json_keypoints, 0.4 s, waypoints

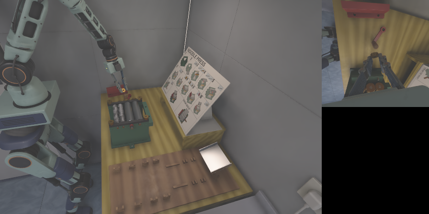R 449 144 130, 21 -13 -97, 90 42 14, 23. Base. Camera 403 -780 700, 24 75 -62, 96 -28 4
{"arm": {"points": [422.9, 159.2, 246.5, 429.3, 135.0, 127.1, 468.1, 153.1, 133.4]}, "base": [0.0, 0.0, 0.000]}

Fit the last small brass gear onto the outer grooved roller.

{"arm": {"points": [387.6, 153.6, 237.8, 421.7, 104.9, 132.4, 438.2, 131.5, 130.1]}, "base": [0.0, -0.1, 0.000]}
